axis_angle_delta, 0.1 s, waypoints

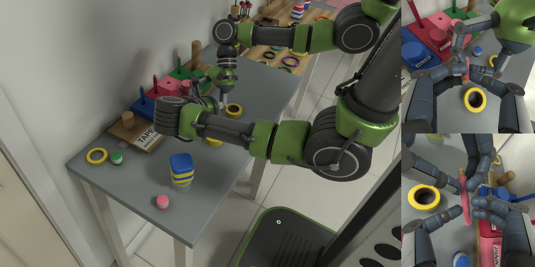R 494 60 74, 24 75 -62, 89 8 45, 13, tips 0 -17 128, 12 12 130, -12 12 130. L 474 71 97, 40 -67 -63, -79 -60 13, 0, tips 0 9 129, 12 -10 131, -12 -8 131. Base. Camera 135 650 689, 35 -59 -72, -84 -53 3

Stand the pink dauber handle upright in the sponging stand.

right position: 0.0 0.0 0.0; gripper: 2.6; thumb: 0.0 -0.4 0.2; index: 0.0 0.9 0.1; middle: 0.0 0.8 0.0
left position: 0.1 0.0 0.1; gripper: 0.1; thumb: 0.0 -0.3 -0.1; index: 0.0 0.3 -0.1; middle: 0.0 0.1 -0.1
base: 0.0 -0.1 0.0
